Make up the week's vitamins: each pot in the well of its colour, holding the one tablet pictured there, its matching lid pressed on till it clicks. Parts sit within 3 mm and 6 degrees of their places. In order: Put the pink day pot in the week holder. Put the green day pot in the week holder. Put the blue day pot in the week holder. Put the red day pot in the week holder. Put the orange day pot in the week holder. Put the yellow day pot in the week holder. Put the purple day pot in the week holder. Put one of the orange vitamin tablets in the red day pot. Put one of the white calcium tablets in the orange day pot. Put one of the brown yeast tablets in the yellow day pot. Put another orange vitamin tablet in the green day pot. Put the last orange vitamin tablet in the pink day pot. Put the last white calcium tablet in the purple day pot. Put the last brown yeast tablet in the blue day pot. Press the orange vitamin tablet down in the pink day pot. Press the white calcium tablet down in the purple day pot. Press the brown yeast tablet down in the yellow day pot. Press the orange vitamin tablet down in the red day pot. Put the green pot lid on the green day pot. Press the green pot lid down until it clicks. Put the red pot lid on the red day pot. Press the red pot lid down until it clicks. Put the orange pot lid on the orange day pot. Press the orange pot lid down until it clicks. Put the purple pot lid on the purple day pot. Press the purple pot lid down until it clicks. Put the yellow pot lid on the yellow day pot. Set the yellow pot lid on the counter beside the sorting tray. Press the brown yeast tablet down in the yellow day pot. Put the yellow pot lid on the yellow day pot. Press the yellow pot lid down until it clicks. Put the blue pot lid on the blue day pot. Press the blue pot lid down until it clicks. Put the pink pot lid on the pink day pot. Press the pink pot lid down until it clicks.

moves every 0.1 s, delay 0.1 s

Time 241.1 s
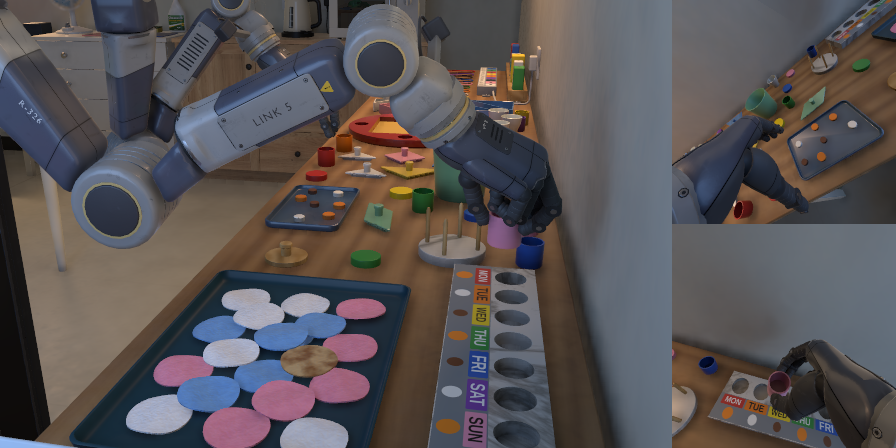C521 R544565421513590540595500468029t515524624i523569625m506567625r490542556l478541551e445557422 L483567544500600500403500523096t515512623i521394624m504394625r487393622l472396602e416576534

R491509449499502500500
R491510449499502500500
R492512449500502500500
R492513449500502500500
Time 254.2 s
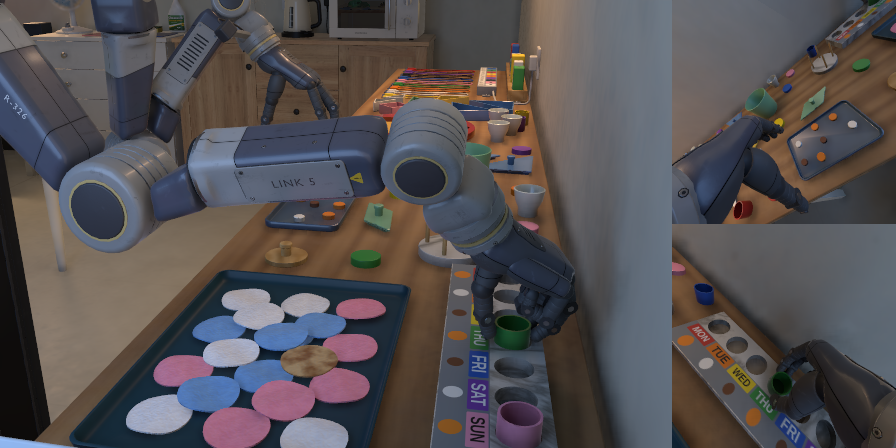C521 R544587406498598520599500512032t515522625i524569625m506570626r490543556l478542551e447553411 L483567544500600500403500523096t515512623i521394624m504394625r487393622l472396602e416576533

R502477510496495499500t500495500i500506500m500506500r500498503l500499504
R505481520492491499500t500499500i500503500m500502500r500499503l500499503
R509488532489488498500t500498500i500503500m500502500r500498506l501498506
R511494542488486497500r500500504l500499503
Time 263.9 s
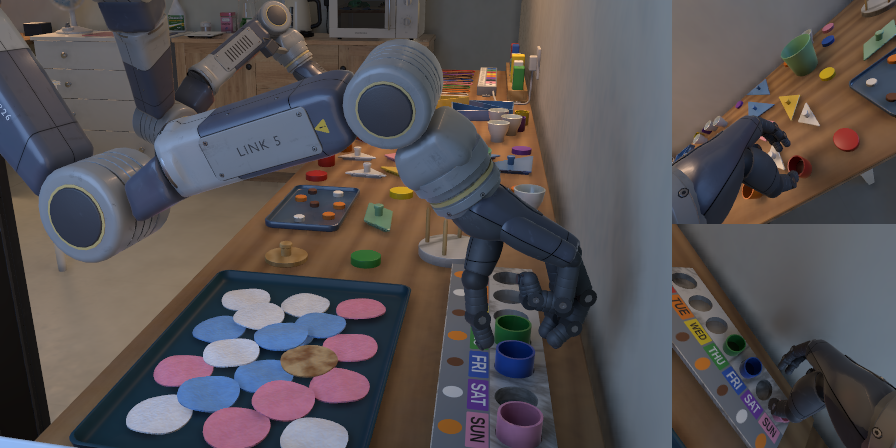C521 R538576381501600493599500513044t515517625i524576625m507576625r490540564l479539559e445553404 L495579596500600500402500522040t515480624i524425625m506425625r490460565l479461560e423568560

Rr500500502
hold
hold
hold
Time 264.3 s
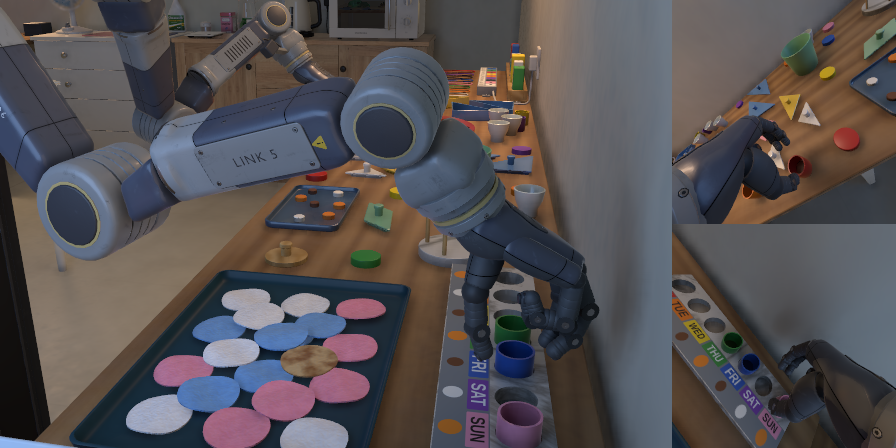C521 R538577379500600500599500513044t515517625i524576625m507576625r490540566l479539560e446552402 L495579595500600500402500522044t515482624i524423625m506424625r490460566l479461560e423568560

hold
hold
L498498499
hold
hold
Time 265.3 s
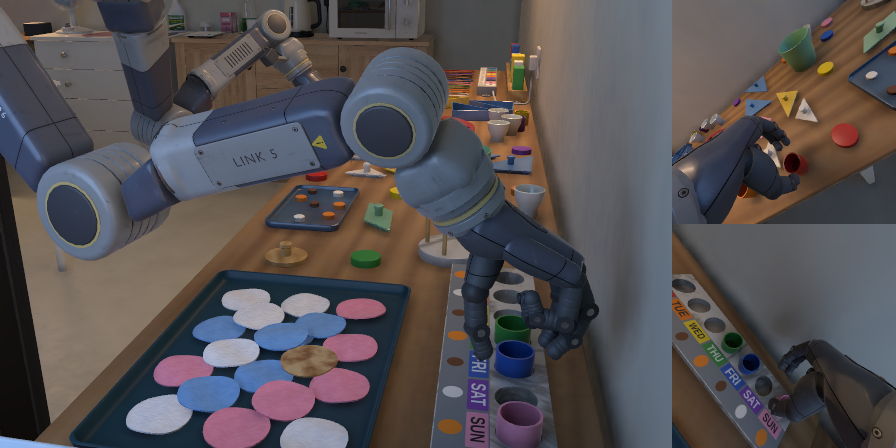C521 R538577379500600500599500513044t515517625i524576625m507576625r490540566l479539560e446552402 L494585596500600500402500522044t515482624i524423625m506424625r490460566l479461560e422569557

L499507500t500495500i500505500
L499503499t500495500i500505500m500504500
R499499499 Lt500496500i500505500m500504500
Lt500497500i500505500m500504500
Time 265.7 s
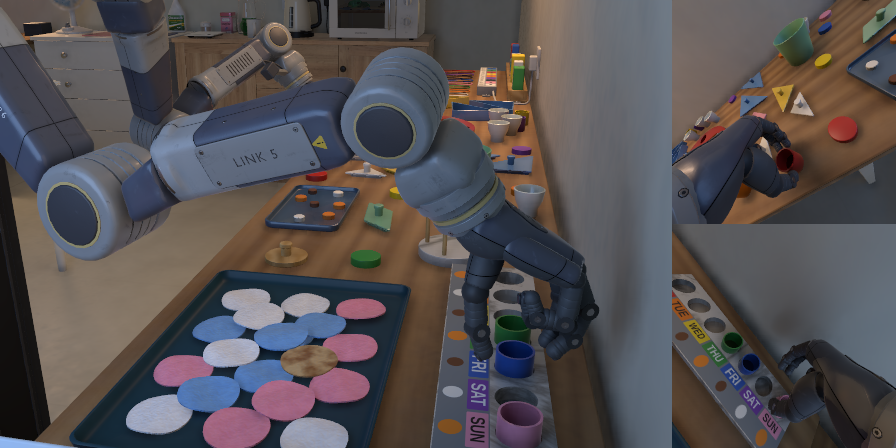C521 R538577379500600500599500513044t515517625i524576625m507576625r490540566l479539560e446552402 L494590596500600500402500522035t515478624i524428625m506428625r490460566l479461560e422570555

Lt500497500i500505500m500504500
L500497499t500499500i500501500m501500500
L500490498t500494499i500501499m500501499r500500499l500500499
L501482494t501489498i499503499m500504499r500500497l500500497
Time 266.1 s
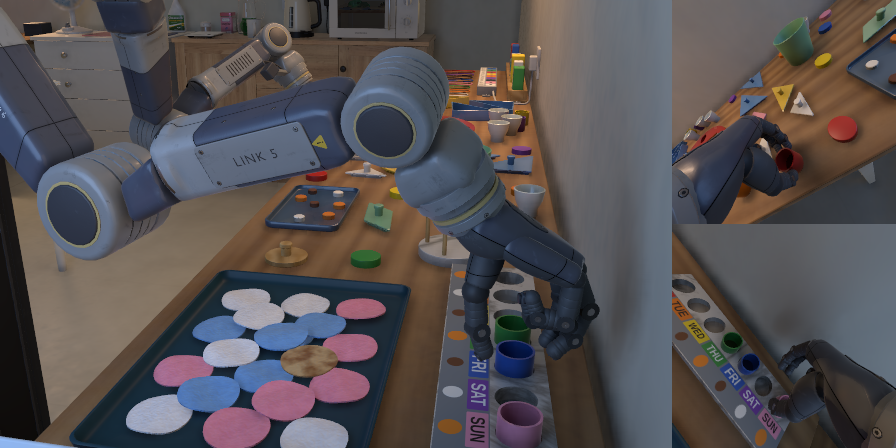C521 R538577379500600500599500513044t515517625i524576625m507576625r490540566l479539560e446552402 L494589596500600500402500522031t515477625i524432626m506430625r490460566l479461560e422570555

L506476483t501487497i499506499m500506498
L511473470i499506499r500500497l501500497
L514475460t501488497i499508498m500507498r500500497
L516480454l500500498
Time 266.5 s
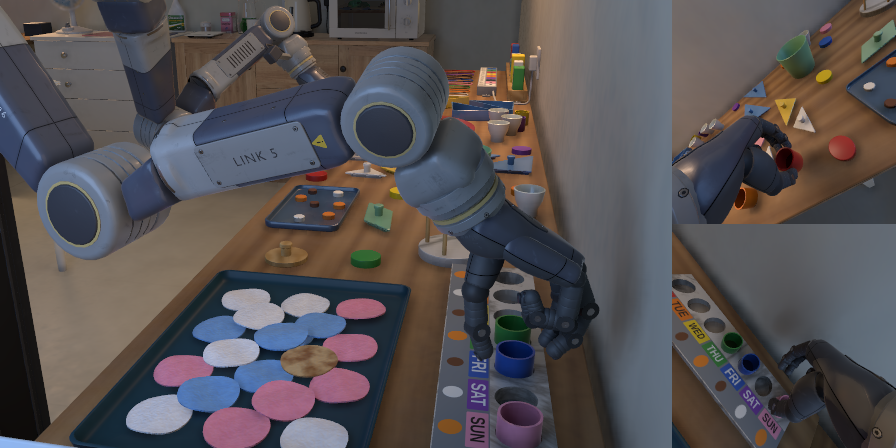C521 R538577379500600500599500513044t515517625i524576625m507576625r490540566l479539560e446552402 L497580589500600501402500522029t516475624i524431625m507430625r490460563l479461557e424570556

L517484452r500500497l500500498
L518486452
L518488452i499506499r500500497l500499498
L518490451e510499499
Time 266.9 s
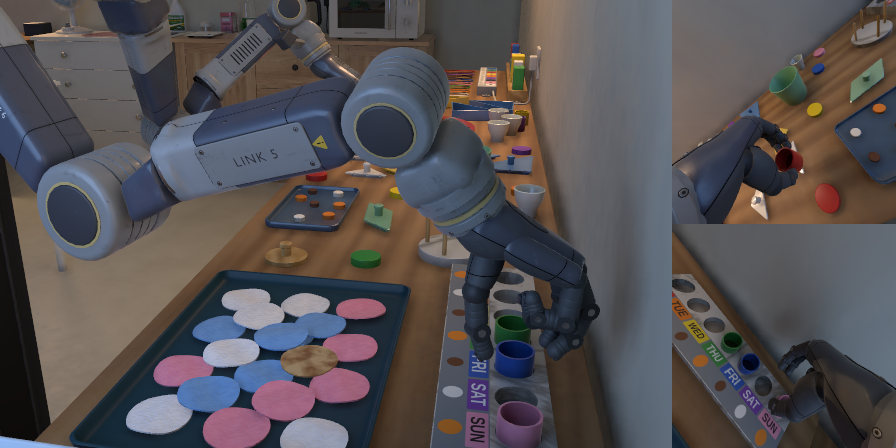C521 R538577379500600500599500513044t515517625i524576625m507576625r490540566l479539560e446552402 L505572568500600501402500522029t516475624i524432625m506431625r491460560l479460554e428571552

L518492451
L518493451r499499499l500499498
L518494451
L518494451
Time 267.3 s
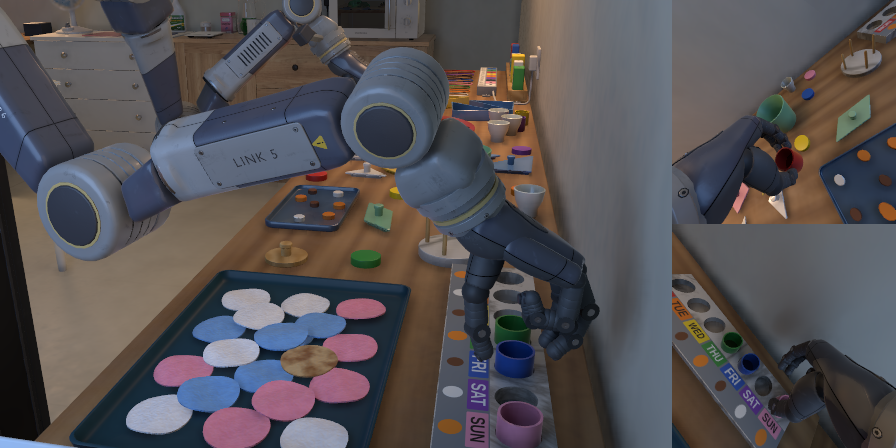C521 R538577379500600500599500513044t515517625i524576625m507576625r490540566l479539560e446552402 L514569546500600501402500522029t516475624i524432625m506431625r490460557l479459552e433570551

L518495451r500498499
L518496451
L518497450
L519498451e529488496
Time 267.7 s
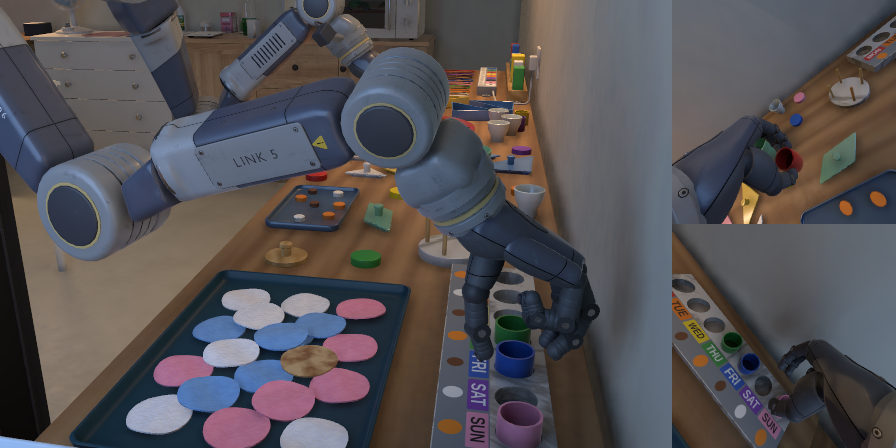C521 R538577379500600500599500513044t515517625i524576625m507576625r490540566l479539560e446552402 L522567524500600501402500522029t516475624i524432625m506431625r490458556l478459551e444568550

L519499451e530487494
L518499451
L518500451
L518501451
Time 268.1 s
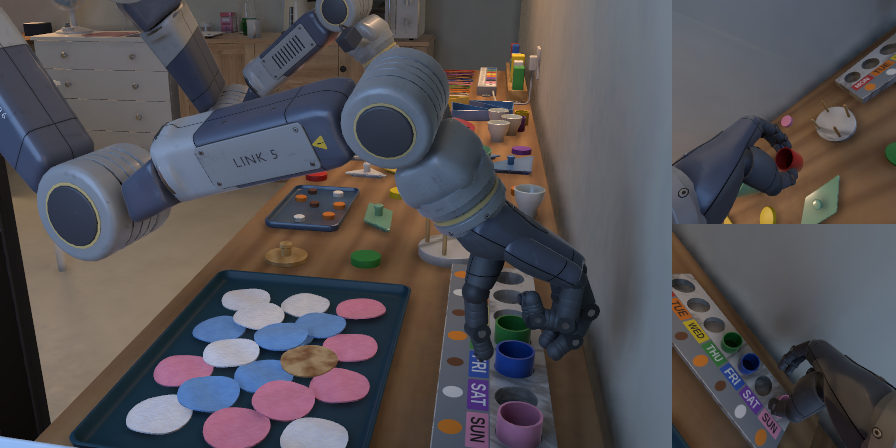C521 R538577379500600500599500513044t515517625i524576625m507576625r490540566l479539560e446552402 L531566501500600501402500522029t516475624i524432625m506431625r490458556l478459551e457562547

L518502451
L518503451
L518504452
L518506452e522481473
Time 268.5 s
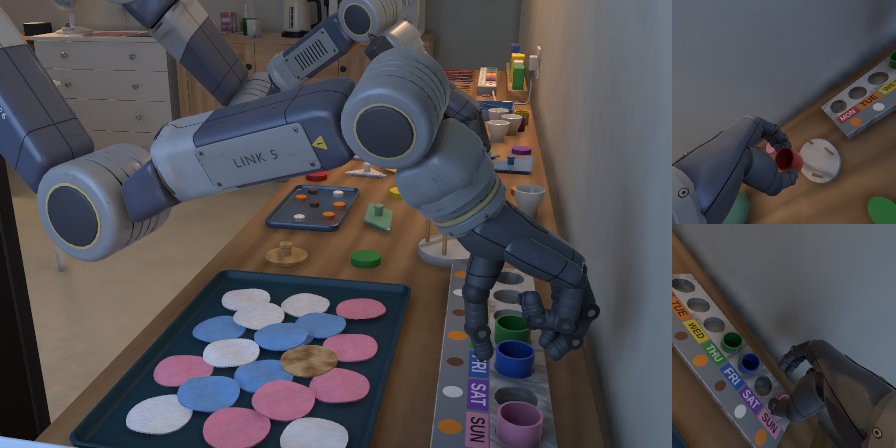C521 R538577379500600500599500513044t515517625i524576625m507576625r490540566l479539560e446552402 L538567482500600501402500522029t516475624i524432625m506431625r490458556l478459551e469556536

L518508452
L518510453
L517515456
L515519461
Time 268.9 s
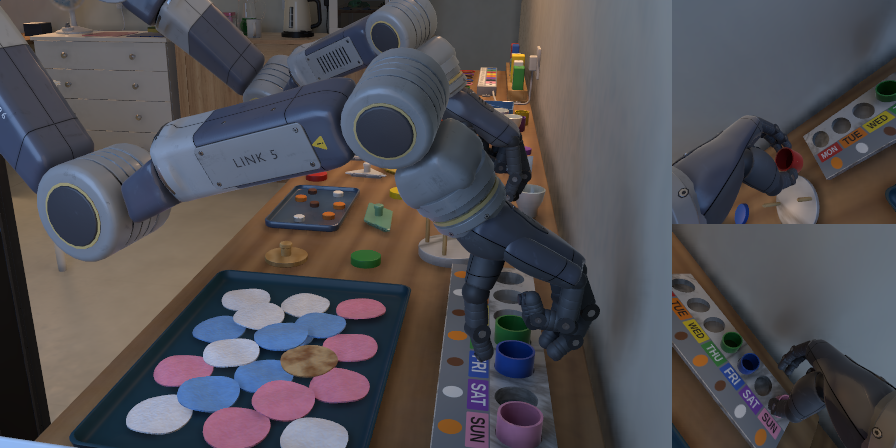C521 R538577379500600500599500513044t515517625i524576625m507576625r490540566l479539560e446552402 L547571457500600501402500522029t516475624i524432625m506431625r490458556l478459551e478547522

L510520473
L505519486
L502512496
L500503501499500500500
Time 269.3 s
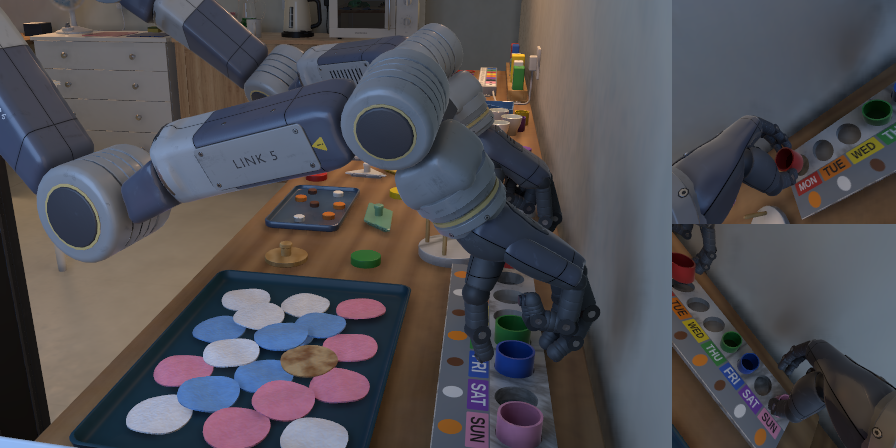C521 R538577379500600500599500513044t515517625i524576625m507576625r490540566l479539560e445552402 L552580444500600501402500522029t516475624i524432625m506431625r490458556l478459551e479543512

hold
hold
L499500501
hold
L499500502
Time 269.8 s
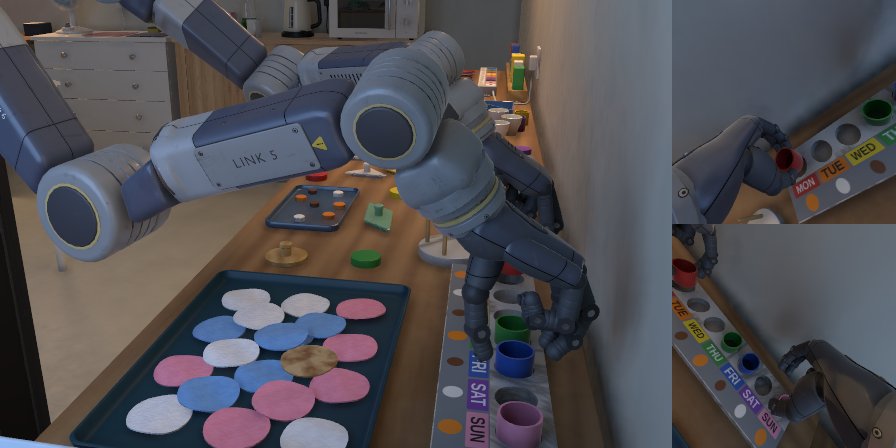C521 R538577379500600500599500513044t515517625i524576625m507576625r490540566l479539560e445552402 L552581444500600500402500522029t516475624i524432625m506431625r490458556l478459551e479543512

L499500503
hold
hold
hold
L499502500502500507500
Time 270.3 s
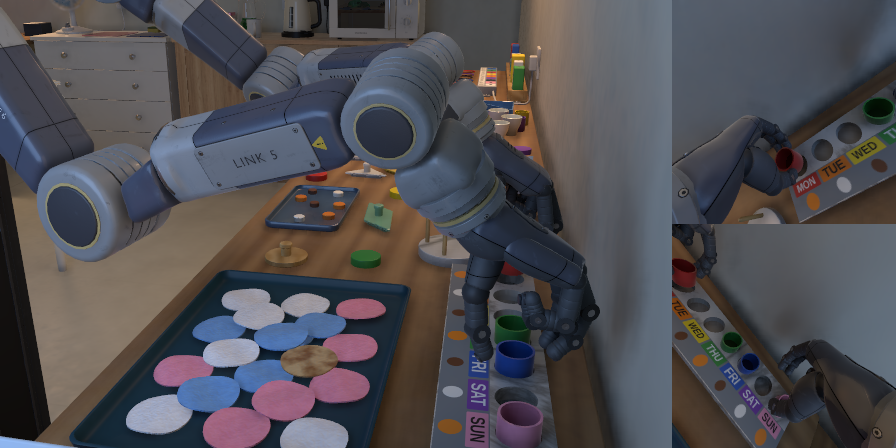C521 R538577379500600500599500513044t515517625i524576625m507576625r490540566l479539560e446552402 L552581444500600500402500522029t516475624i524432625m506431625r490458556l478459551e479544512

L499505500503500512500
L499506500502500509500
L499506501
L502503501500500499500
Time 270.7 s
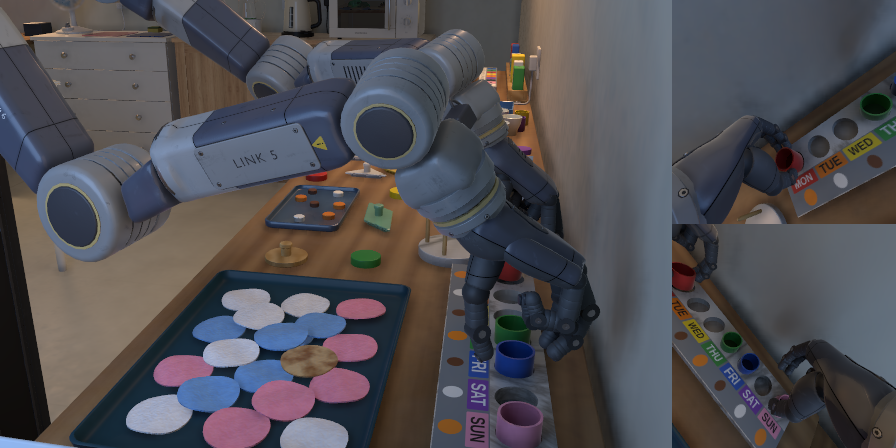C521 R538577379500600500599500513044t515517625i524576625m507576625r490540566l479539560e446552402 L552584444488599503403487522029t516475624i524432625m506431625r490458556l478459551e481539508

L503501500499500497500
L499501501498500492500
L495503502498500489500
L495507502498500492500
